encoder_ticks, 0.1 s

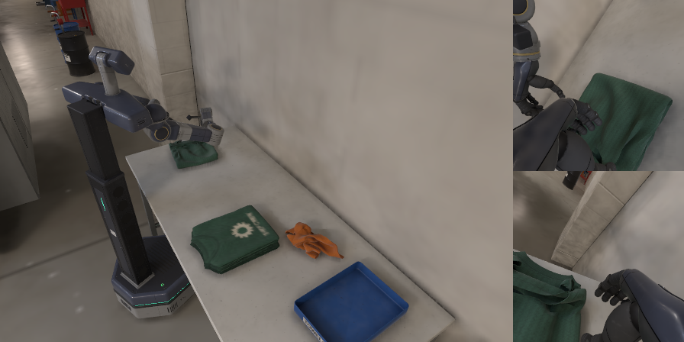R joints 17 68 -86 65 68 -39 0, 609 44 132, 9 10 -99, 66 74 14, 57, tips 15 11 124, 21 83 125, 4 83 126, -13 83 121, -28 86 110. L joints 56 79 -108 110 70 -43 4, 423 119 132, -2 6 -100, -57 82 6, 57, tips 15 -11 124, 21 -83 125, 4 -83 125, -13 -83 122, -28 -86 109. Torso joints 640. Base. Camera -743 -1422 1231, 64 49 -59, 61 -79 -1
2239,2818,1072,2789,2817,1602,2050,57,15,11,124,21,83,125,4,83,126,-13,83,121,-28,86,110,2683,2947,815,3296,2841,1553,2094,57,15,-11,124,21,-83,125,4,-83,125,-13,-83,122,-28,-86,109,640,0,0,2048

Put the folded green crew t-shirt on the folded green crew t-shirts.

2278,2819,1056,2822,2844,1601,2017,57,15,11,124,21,82,125,4,82,126,-13,83,121,-28,86,110,2678,2906,817,3346,2680,1508,2295,58,15,-10,124,21,-83,125,4,-83,125,-13,-84,122,-28,-86,109,639,0,0,2048
